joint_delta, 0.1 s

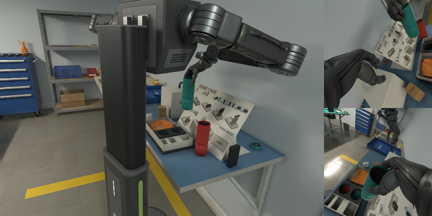R joints 67 37 -88 130 71 -51 27, 295 41 1125, -32 12 -94, 32 95 1, 52, tips 12 9 105, 18 73 106, 3 74 105, -11 70 102, -23 69 91. L joints 72 98 -94 118 -52 36 114, 382 328 1122, 11 -17 -98, -53 82 -20, 27, tips 13 -19 104, 20 -59 106, 5 -59 105, -8 -34 55, -18 -33 50. Torso joints 921. Base. Camera -456 -608 1357, 62 70 -36, 75 -66 3

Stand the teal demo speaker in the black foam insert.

R420464449484377524522485t502542485i499475496m500485497r501493499l500500500 L500500500500500500500501t500500500i500500500m500500500r500500500l500500499 B500500500
